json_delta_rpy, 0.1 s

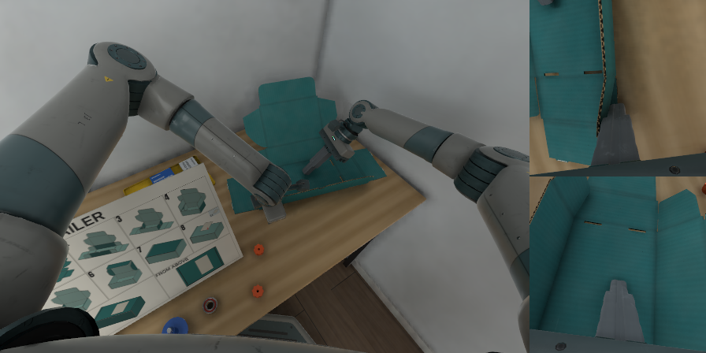R 659 -97 819, -21 54 -81, 93 37 0, 0. L 499 33 822, 33 5 -94, -85 -42 -32, 0. Base. Head 5 53. Camera 126 6 1480, 60 5 -80, 9 -100 0

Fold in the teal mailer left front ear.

{"left": {"position": {"x": 12.5, "y": -4.0, "z": 0.1}, "rotation": {"roll": -2.2, "pitch": 2.9, "yaw": 0.3}}}
